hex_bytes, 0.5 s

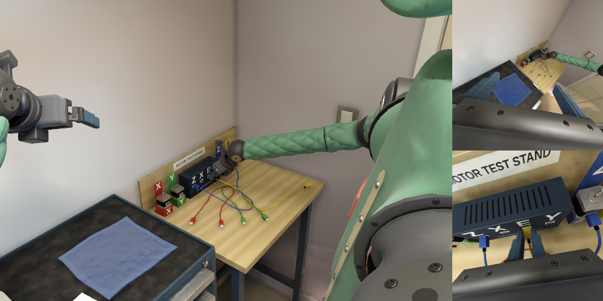R -67 824 1338, -52 77 38, 60 0 80, 15. L -311 278 637, 8 57 82, 99 -11 -2, 110. Base. Camera 887, -1 47 88, 100 1 0

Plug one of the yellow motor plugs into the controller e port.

7FF8018017F27FD7F9BB48008047FC800800800000800800800
